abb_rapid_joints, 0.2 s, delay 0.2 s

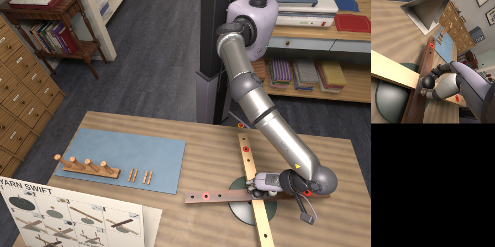R joints 100 42 54 43 -84 -107 143, 500 -441 97, 0 0 -100, -86 -52 0, 33, tips 14 16 105, 21 61 106, 6 62 105, -9 36 47. Torso joints 775. Base. Camera 507 -710 756, -46 33 -83, 63 77 -5
MoveAbsJ [100.3,42.3,53.6,43.3,-84.2,-106.5,143.5], vmax, fine, tool0;
g_MoveTo 32.8;
Set_thumb [14.2,16.3,104.8];
Set_index [20.7,61.4,105.6];
Set_middle [5.6,62.1,105.0];
Set_ring [-9.0,35.9,46.7];
Set_torso [775.3];
Set_base [0.0,0.0,0.0];

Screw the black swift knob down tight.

MoveAbsJ [115.0,59.9,47.4,81.9,-107.6,-88.2,118.1], vmax, fine, tool0;
g_MoveTo 40.6;
Set_thumb [13.4,12.3,104.8];
Set_index [20.0,65.7,104.7];
Set_middle [5.6,65.5,105.8];
Set_ring [-8.0,34.0,54.1];
Set_base [0.1,-0.1,0.0];
